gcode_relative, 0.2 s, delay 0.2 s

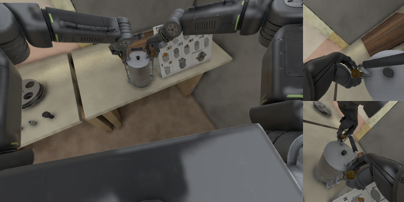R 596 -102 204, 0 0 -100, 73 69 0, 27, tips 12 19 105, 20 58 105, 5 58 105, -8 33 52, -18 33 48. L 603 54 205, 0 0 -100, -87 -48 0, 25, tips 13 -21 104, 20 -58 105, 6 -58 105, -8 -33 52, -18 -32 46. Base. Camera 117 -12 616, 45 -8 -89, -17 -98 0

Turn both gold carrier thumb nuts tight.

T1 G91 G1 X-0.4 Y-0.9 Z0.3 A-0.5 B0.1 C-0.5 S20.0
T1 M100 (thumb) 0.5 0.6 0.1
T1 M100 (index) 0.0 -4.7 0.0
T1 M100 (middle) 0.0 -5.1 0.0
T1 M100 (ring) 0.0 -0.5 3.2
T1 M100 (little) 0.8 0.5 2.5
T2 G91 G1 X0.6 Y0.2 Z0.3 A0.0 B0.0 C-0.5 S17.4
T2 M100 (thumb) 0.2 -4.0 0.0
T2 M100 (index) 0.0 5.1 0.0
T2 M100 (middle) 0.0 4.5 0.1
T2 M100 (ring) 0.0 0.0 1.6
